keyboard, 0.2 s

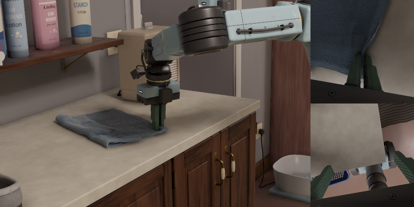R 178 238 1661, 0 100 0, 59 0 81, 110. L -8 438 1363, -4 100 5, 83 1 56, 7. Camera 1294, -1 27 96, 100 4 0

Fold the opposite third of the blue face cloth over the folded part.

L> a3 f1 s1 x5
